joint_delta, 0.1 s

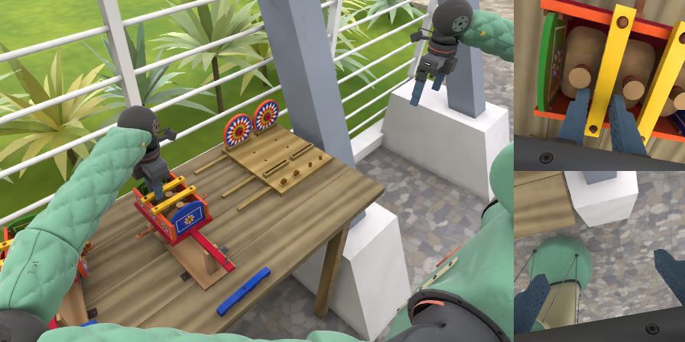R joints 128 86 -96 134 -66 111 -128, 450 -439 302, 0 0 -100, 0 -100 0, 110. L joints 104 51 -99 104 -82 89 -37, 774 262 153, 0 1 -100, -100 0 0, 22. Torso joints 553. Base. Camera 103 526 833, 54 -50 -67, -68 -73 0

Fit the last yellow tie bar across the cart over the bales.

R500500500500500500500500 L504500503498504506499500 B500500500
